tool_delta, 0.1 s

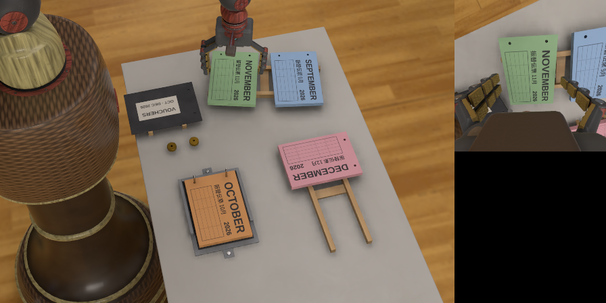R 5 1400 1185, -1 100 -1, 100 1 -7, 132. Base. Camera 1455, -1 83 55, 100 1 0

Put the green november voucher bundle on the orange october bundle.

R501499523499501499500
